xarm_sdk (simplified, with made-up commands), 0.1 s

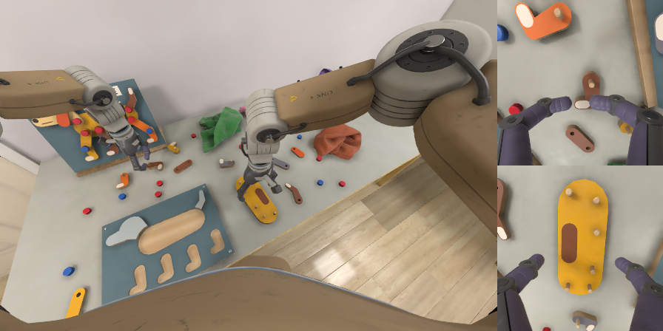R 358 -26 60, 0 0 -100, -53 85 0, 93, tips 0 -56 146, 0 55 146. L 481 390 47, 0 0 -100, 99 15 0, 20, tips 0 19 130, 0 -17 130. Base. Head 0 53. Camera 98 2 553, 59 0 -80, 0 -100 0
right.set_servo_cartesian([357.9, -25.6, 60.2, 179.8, 0.1, -148.2])
right.set_gripper_position(630)
right.move_thumb(0.0, -55.6, 145.9)
right.move_index(0.0, 54.5, 146.4)
left.set_servo_cartesian([481.0, 390.3, 47.1, -179.9, -0.3, 98.8])
left.set_gripper_position(134)
left.move_thumb(0.0, 19.0, 130.0)
left.move_index(0.0, -17.5, 130.2)
base.move(0.0, 0.0, 0.0)
head.move(0.1, 53.4)

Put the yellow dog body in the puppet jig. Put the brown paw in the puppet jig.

right.set_servo_cartesian([358.0, -25.4, 60.0, 179.8, 0.1, -148.2])
right.set_gripper_position(632)
right.move_thumb(0.0, -55.3, 146.0)
right.move_index(0.0, 54.9, 146.4)
left.set_servo_cartesian([496.3, 400.5, 41.0, -179.9, -0.3, 98.8])
left.set_gripper_position(132)
left.move_thumb(0.0, 18.9, 130.0)
left.move_index(0.0, -17.8, 130.3)
base.move(0.0, 0.2, 0.0)
head.move(0.2, 53.3)
